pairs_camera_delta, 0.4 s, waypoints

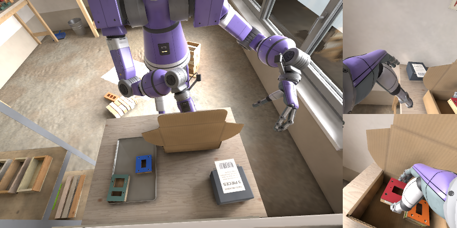R 115 42 669, 40 52 76, 5 81 -58, 63, tips 15 9 124, 23 88 126, 7 87 125, -10 43 55. L 351 6 566, -57 67 48, -29 -71 64, 96, tips 15 12 123, 21 -106 124, 4 -106 125, -13 -107 122. Base. Camera 690, -10 -57 -81

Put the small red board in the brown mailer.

R: position x=+14 y=+41 z=+58 rotation rx=+0.0 ry=+0.3 rz=-0.4 grip=-15 thumb thumb_x=+1 thumb_y=+17 thumb_z=-2 index index_x=-1 index_y=-10 index_z=+0 middle middle_x=+0 middle_y=-8 middle_z=+0 ring ring_x=+0 ring_y=+0 ring_z=+0 | L: position x=-1 y=+0 z=+0 | base forward=+0 left=+0 turn_left=+0.0
